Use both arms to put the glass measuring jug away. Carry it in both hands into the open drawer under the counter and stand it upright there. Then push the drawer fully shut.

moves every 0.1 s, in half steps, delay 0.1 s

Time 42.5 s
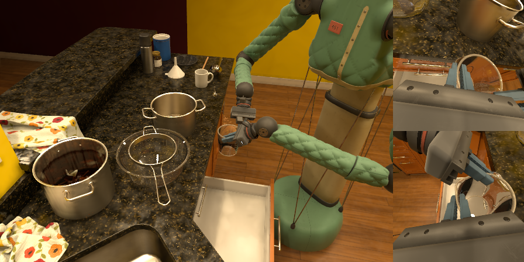C538 R554710507490564423401490505008e580687674 L532710500427558535537491592009e684691426

R539588471500496500500e524530470 L540590464501490501500e555514508
R539590471500496500500 L542592466501490501500
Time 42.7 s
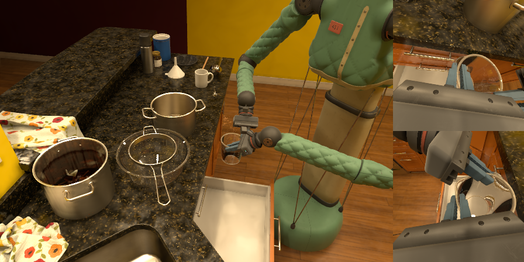C538 R558721504492564423400490502008e583690671 L537720496426558533534491593009e692693427

R537592473500496500500 L540594464501492501500
R537592473500496500500 L539592468501492501500
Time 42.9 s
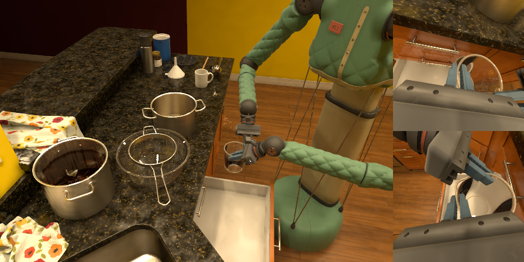C538 R562731501494564423400490499008e585693668 L541730492425558531532490594009e698694428

R534590472 L539592468
R533592474500500500500 L536594471e525502504
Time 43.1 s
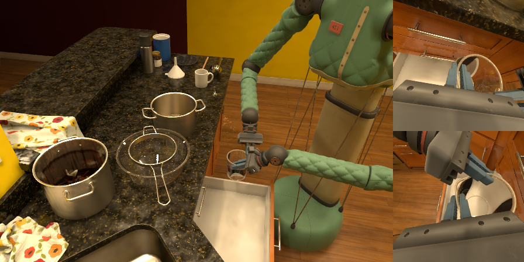C538 R566741498496564423401490497008e588696665 L545740489424557530530490595009e704695429

R531594475 L533596474500496500500e515500502
R531598478 L533600476
